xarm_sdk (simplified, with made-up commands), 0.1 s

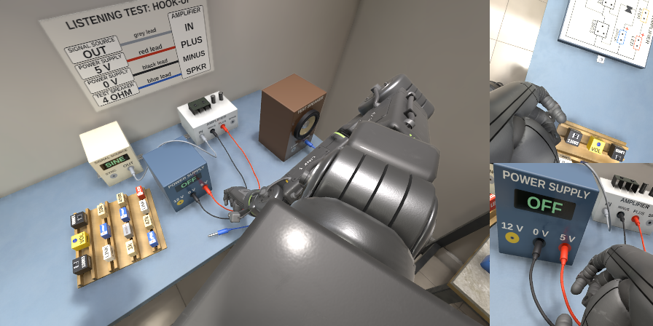R 314 -270 875, 24 35 -91, 83 -56 0, 13, tips 15 21 90, 15 57 92, 5 37 62, -8 34 55, -18 32 50. L 481 153 1079, 69 -57 -45, 12 -52 84, 31, tips 12 -9 91, 13 -70 92, 5 -36 62, -8 -34 56, -18 -32 50. Base. Head -53 52. Camera 98 -61 1473, 37 -49 -79, -80 -60 0
right.set_servo_cartesian([313.6, -269.7, 874.8, 179.8, -25.0, 56.2])
right.set_gripper_position(142)
right.move_thumb(14.6, 20.9, 90.2)
right.move_index(14.5, 57.5, 91.7)
right.move_middle(5.3, 36.5, 62.2)
right.move_ring(-8.2, 33.8, 55.5)
right.move_little(-17.5, 32.4, 50.1)
left.set_servo_cartesian([480.8, 152.8, 1079.4, 117.9, -17.2, 41.7])
left.set_gripper_position(330)
left.move_thumb(12.3, -9.3, 91.3)
left.move_index(12.6, -70.1, 91.8)
left.move_middle(4.9, -36.2, 62.2)
left.move_ring(-8.5, -33.6, 55.5)
left.move_little(-17.5, -32.5, 50.2)
base.move(0.0, 0.0, 0.0)
head.move(-53.1, 52.0)

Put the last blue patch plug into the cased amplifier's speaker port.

right.set_servo_cartesian([299.6, -252.7, 848.0, 179.7, -22.3, 56.2])
right.set_gripper_position(139)
right.move_thumb(14.7, 20.8, 90.2)
right.move_index(14.3, 57.0, 91.7)
right.move_middle(4.6, 36.6, 62.4)
right.move_ring(-8.3, 33.2, 55.4)
right.move_little(-17.3, 32.3, 50.1)
left.set_servo_cartesian([480.8, 152.8, 1079.5, 117.9, -17.2, 41.7])
left.set_gripper_position(328)
left.move_thumb(11.8, -8.8, 91.8)
left.move_index(12.4, -70.3, 91.8)
left.move_middle(4.9, -36.2, 62.1)
left.move_ring(-8.6, -34.0, 55.3)
left.move_little(-17.2, -32.5, 50.0)
base.move(0.0, -0.1, 0.0)
